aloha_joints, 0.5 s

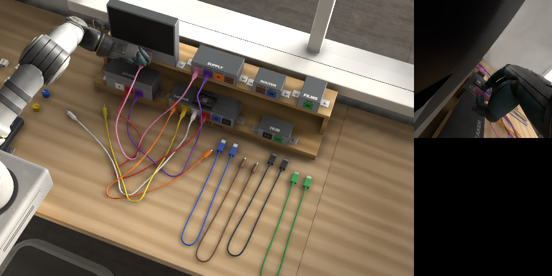R joints 21 63 36 80 -104 86 143, 590 -149 907, 22 -44 -87, 2 -89 46, 0, tips 15 29 90, 15 46 92, 6 37 53. Torso joints 580. Base. Camera -362 -688 2160, 53 19 -83, 39 -92 4
[0.374, 1.097, 0.633, 1.400, -1.814, 1.492, 2.492, 0.00, 0.015, 0.029, 0.090, 0.015, 0.046, 0.092, 0.006, 0.037, 0.053, 0.580, 0.000, 0.000, 0.000]

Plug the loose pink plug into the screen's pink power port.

[0.337, 1.142, 0.624, 1.291, -1.812, 1.485, 2.440, 0.00, 0.017, 0.047, 0.078, 0.019, 0.028, 0.078, 0.006, 0.037, 0.053, 0.580, 0.000, 0.000, 0.000]
